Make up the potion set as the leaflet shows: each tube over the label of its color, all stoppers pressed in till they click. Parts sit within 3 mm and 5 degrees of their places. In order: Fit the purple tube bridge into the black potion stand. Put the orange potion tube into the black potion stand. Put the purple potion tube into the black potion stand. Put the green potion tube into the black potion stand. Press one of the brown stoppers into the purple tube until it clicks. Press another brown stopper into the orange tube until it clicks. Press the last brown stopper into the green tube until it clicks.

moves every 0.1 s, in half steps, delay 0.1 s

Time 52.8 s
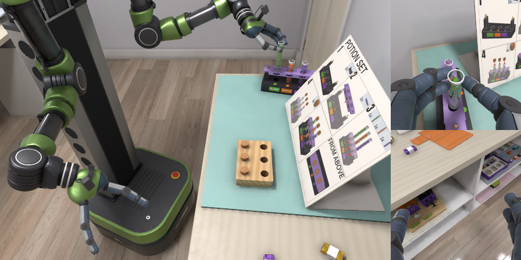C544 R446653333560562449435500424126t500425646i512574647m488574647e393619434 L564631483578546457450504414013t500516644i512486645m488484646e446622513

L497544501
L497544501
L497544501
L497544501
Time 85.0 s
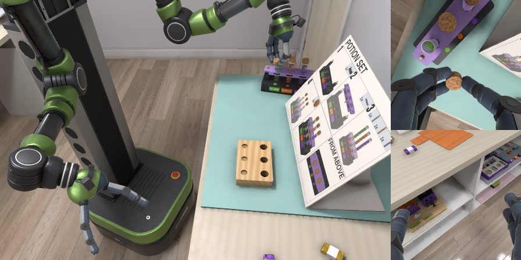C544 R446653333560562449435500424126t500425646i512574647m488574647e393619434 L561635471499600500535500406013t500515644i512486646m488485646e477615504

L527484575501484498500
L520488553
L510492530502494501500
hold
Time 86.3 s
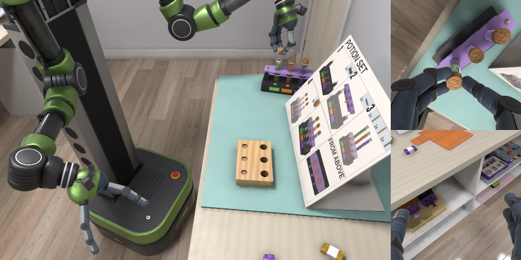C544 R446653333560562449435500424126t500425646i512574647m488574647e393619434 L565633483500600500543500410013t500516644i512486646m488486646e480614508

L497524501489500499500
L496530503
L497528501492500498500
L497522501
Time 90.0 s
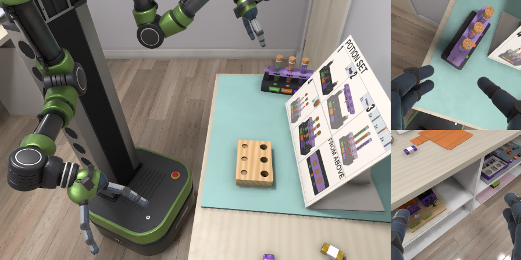C544 R446653333560562449435500424126t500425646i512574647m488574647e393619434 L545623488539592496516489402060t500539646i512462646m488462647e450622512

L474486507503508486500
hold
L495498502499502497500
hold
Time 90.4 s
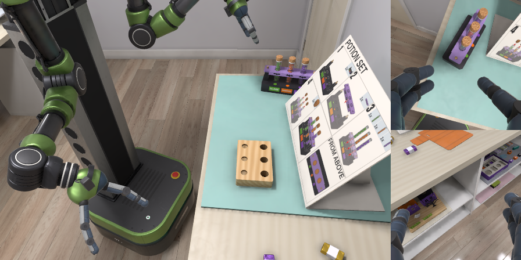C544 R446653333560562449435500424126t500425646i512574647m488574647e393619434 L541621489546588495510489401060t500539646i512462646m488462647e442622512

L497500501
L497500501500500500500
hold
hold
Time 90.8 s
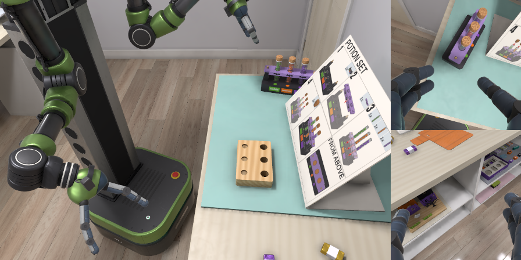C544 R446653333560562449435500424126t500425646i512574647m488574647e393619434 L541621489546588495510489401060t500539646i512462646m488462647e442622512

hold
hold
hold
hold
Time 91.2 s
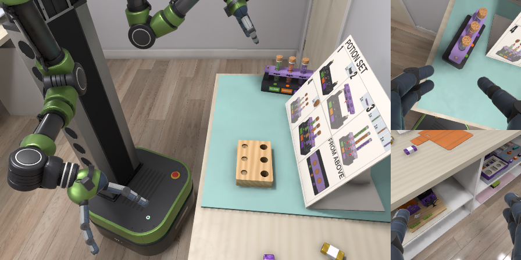C544 R446653333560562449435500424126t500425646i512574647m488574647e393619434 L541621489546588495510489401060t500539646i512462646m488462647e442622512

done
